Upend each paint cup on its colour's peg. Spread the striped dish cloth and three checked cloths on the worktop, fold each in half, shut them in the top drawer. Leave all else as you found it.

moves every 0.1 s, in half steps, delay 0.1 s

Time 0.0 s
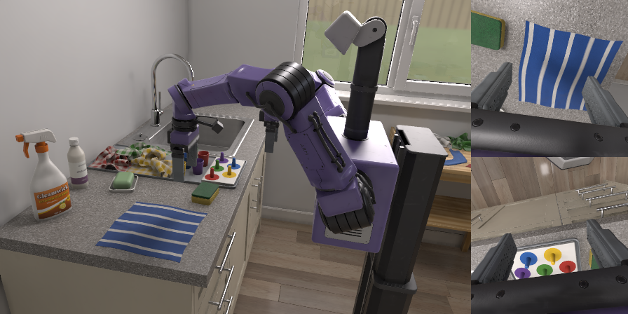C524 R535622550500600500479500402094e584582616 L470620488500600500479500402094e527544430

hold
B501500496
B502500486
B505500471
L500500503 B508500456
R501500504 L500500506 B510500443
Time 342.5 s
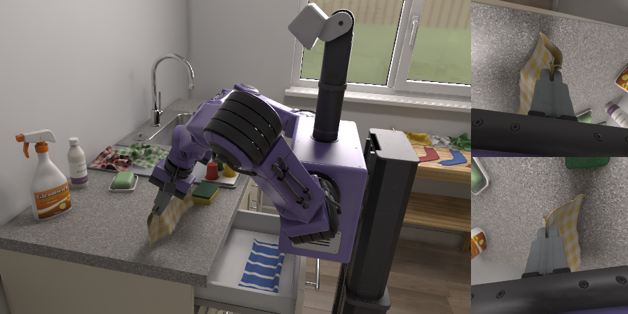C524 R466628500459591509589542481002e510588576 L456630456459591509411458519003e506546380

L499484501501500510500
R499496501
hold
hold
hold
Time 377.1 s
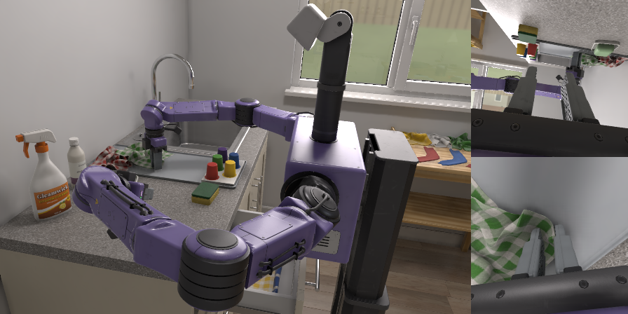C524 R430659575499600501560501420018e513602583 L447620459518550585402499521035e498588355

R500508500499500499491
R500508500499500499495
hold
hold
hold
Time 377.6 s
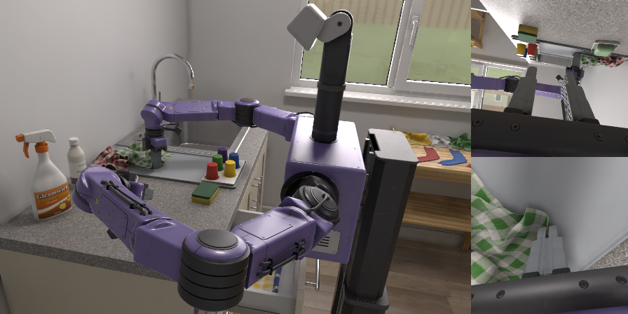C524 R430659575499600501560501420002e513602583 L447620459518550585402499521035e498588355

hold
hold
R500510500
hold
hold
R500508500
hold
hold
hold
hold
hold
hold
R500510500
hold
R500508500
hold
hold
hold
hold
hold
R500510500
hold
R500508500
hold
hold
hold
hold
hold
R500510500
hold
R500508500
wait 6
R500510500
hold
R500508500
hold
hold
hold
hold
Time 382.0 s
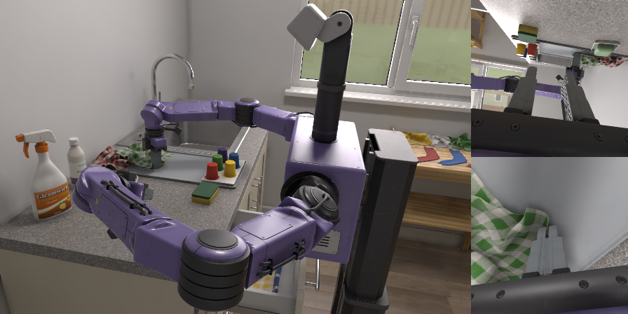C524 R430659575499600501560501420002e513602583 L447620459518550585402499521035e498588355

hold
R500510500
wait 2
R498488504500498503500
R498472507501496507500
R495446512502494511500
R495426515502492514500
R495408518502492517500
R493400517503492519500
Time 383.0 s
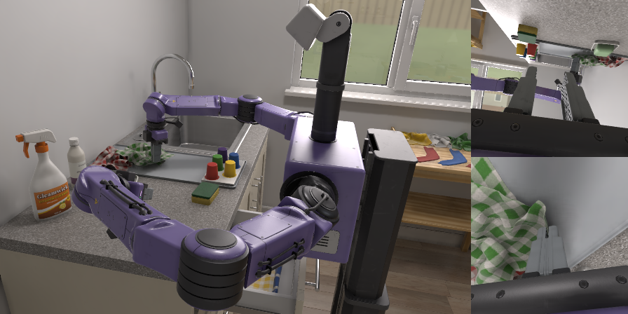C524 R429651577493600502563506422002e516600585 L447620459518550585402500521035e498588355

R492398518503492519500
R492400518505490517500
R493404517506490519500
R495406515507490517500
R495408512509490519500
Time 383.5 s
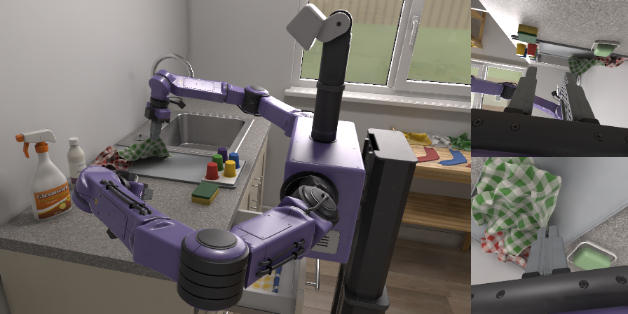C524 R428630581480598504566516427002e520592588 L447620459518550585402500521035e498588355

R495408512507490520500
R495408512507490520500
R495408512507490520500
R495408510509490519500
R495410510507490520500
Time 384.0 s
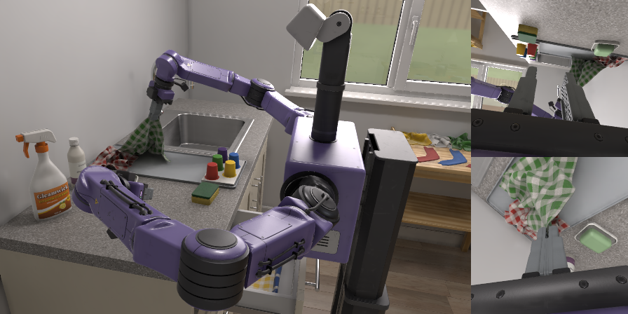C524 R426611583466594507568530433002e524586590 L447620459518550585402500521035e498588355

R494410508507490520500
R495412507507490520500
R499412501509490516500
R503412495510490515500
R506410486511490512500
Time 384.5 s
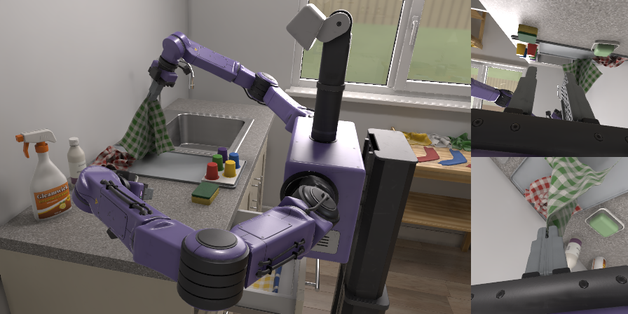C524 R426593585453588509568543440002e527581590 L447620459518550585402500521035e498588355

R508410482511490512500
R511414479511490512500
R513420475511488512500
R514430474509488510500
R514444471509488510500
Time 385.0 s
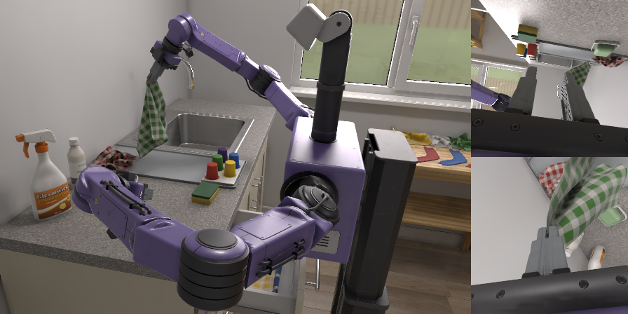C524 R428575581445583512568553449002e528574588 L447620459518550585402500521035e498588355

R516464461508490506500
R518482452507490502500
R519494437507490499500e499498499
R521500428507488496500
R522500416507488496500
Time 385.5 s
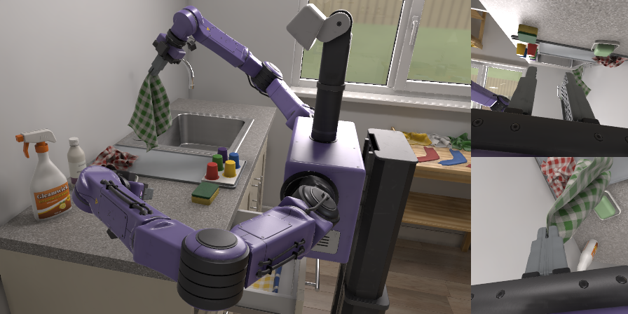C524 R431569571442580512570557458002e529571588 L447620459518550585402500521035e498588355

R524500409507488496500
R526500402507488496500
R527500398507488496500
R527500398507488496500
R526500397507488496500
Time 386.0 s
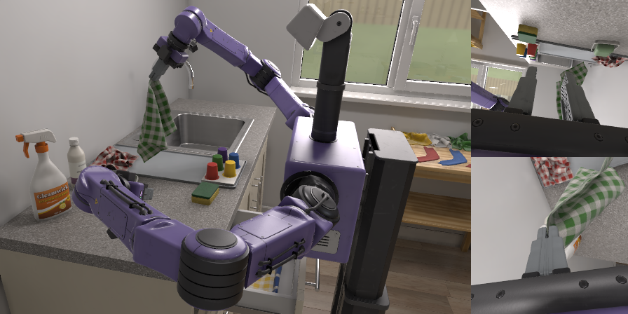C524 R436569552443581512575558467002e528569585 L447620459518550585402500521035e498588355

R524500398507488496500
R523500399506488495500
R523500405506490495500
R522500411506490495500
R519500419506492498500
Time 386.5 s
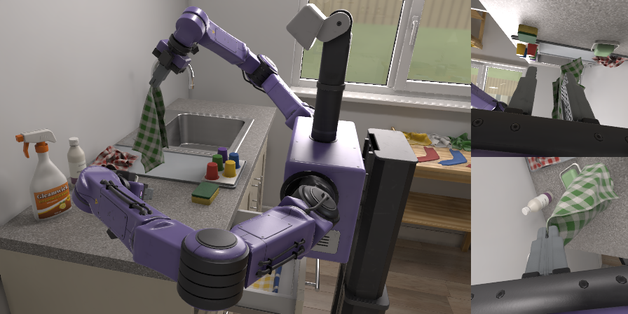C524 R441569531445582512579557476002e524564578 L447620459518550585402500521035e498588355

R517500429506492498500
R513500440504492499500
R511500453503492497500
R507500469
hold
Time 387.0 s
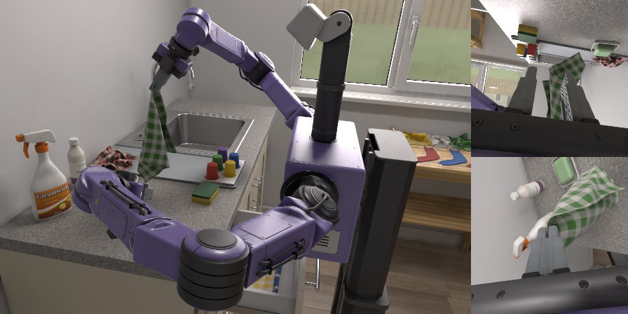C524 R444569518445583512581556482002e520560572 L447620459518550585402500521035e498588355

hold
hold
hold
hold
hold
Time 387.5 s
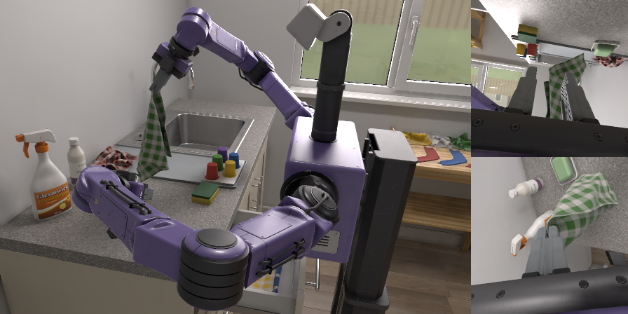C524 R444569517446583511581556483002e520560571 L447620459518550585402500521035e498588355

hold
hold
hold
hold
hold
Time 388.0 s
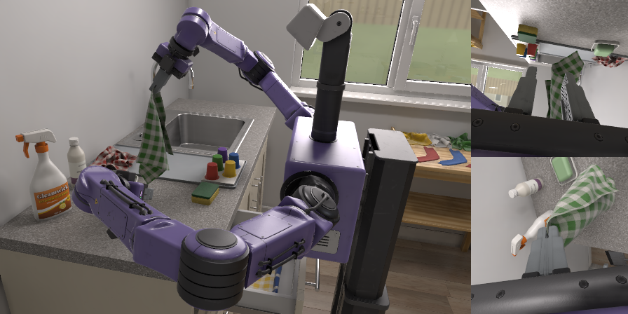C524 R444569517446583511581556483002e520560571 L447620459518550585402500521035e498588355

hold
hold
hold
hold
hold
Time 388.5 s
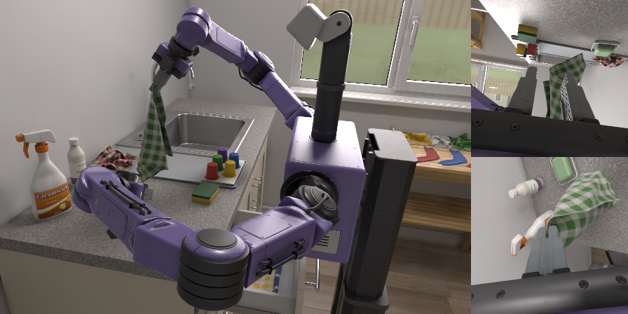C524 R444569517446583511581556483002e520560571 L447620459518550585402500521035e498588355

hold
hold
hold
hold
hold
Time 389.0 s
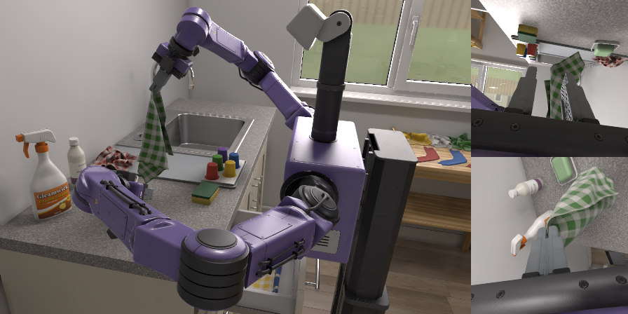C524 R444569517446583511581556483002e520560571 L447620459518550585402500521035e498588355

hold
hold
hold
hold
hold
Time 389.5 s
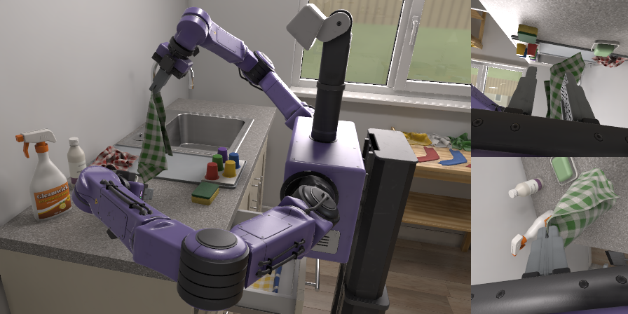C524 R444569517446583511581556483002e520560571 L447620459518550585402500521035e498588355

hold
hold
hold
hold
hold
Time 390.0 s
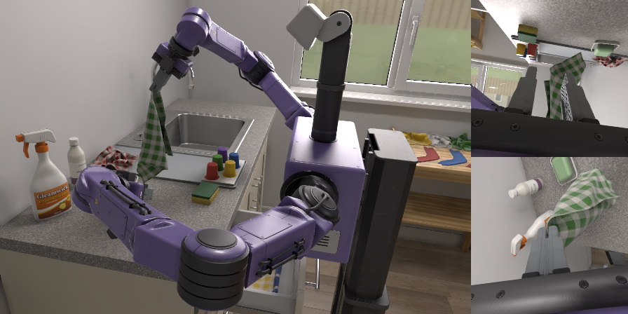C524 R444569517446583511581556483002e520560571 L447620459518550585402500521035e498588355

hold
hold
hold
hold
hold
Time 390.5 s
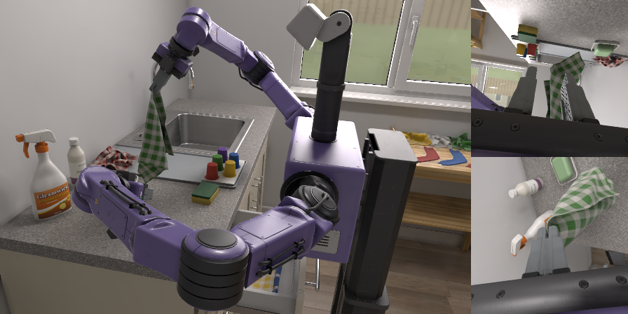C524 R444569517446583511581556483002e520560571 L447620459518550585402500521035e498588355

hold
hold
hold
hold
hold
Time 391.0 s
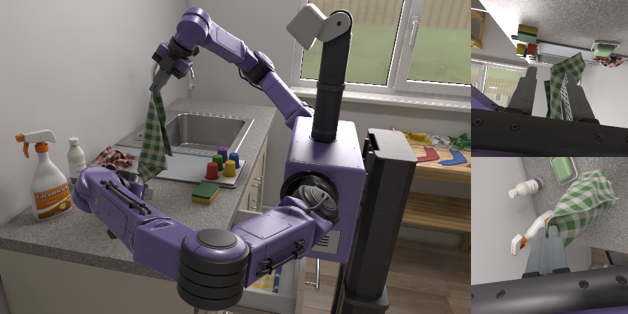C524 R444569517446583511581556483002e520560571 L447620459518550585402500521035e498588355

hold
hold
hold
hold
hold
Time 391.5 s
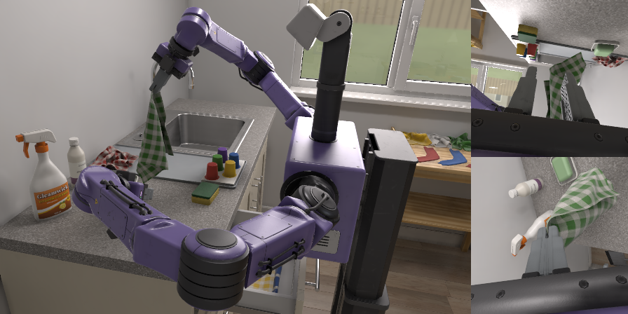C524 R444569517446583511581556483002e520560571 L447620459518550585402500521035e498588355

hold
hold
hold
hold
hold
L500500500500500500505
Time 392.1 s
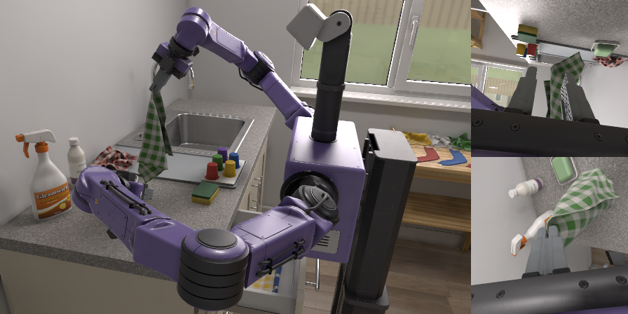C524 R444569517446583511581556483002e520560571 L447620459518550585402500521035e498588355

R499500499501494501500 L500500503
R497500497501486501500 L500500503503500500500
R497500497500478500500 L500498506504500499500
R496498496500474500500 L499498508506500498500
R496498496500470500500 L498498510506500498500
